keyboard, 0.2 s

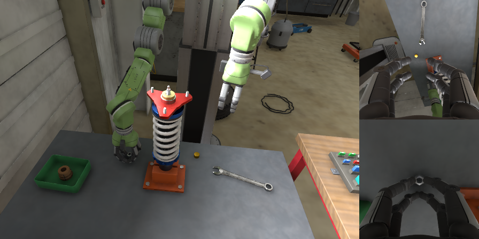R -163 705 570, 0 100 0, 100 0 -3, 13, tips 19 -14 146, 18 16 146, -18 5 145, -18 -5 145. L 183 405 559, 0 100 0, -35 0 -94, 33, tips 18 24 146, 18 -24 147, -18 -24 146, -18 24 146. Base. Camera 726, 4 65 76, 100 -6 0

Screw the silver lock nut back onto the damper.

R> a1 r20 s1 x13
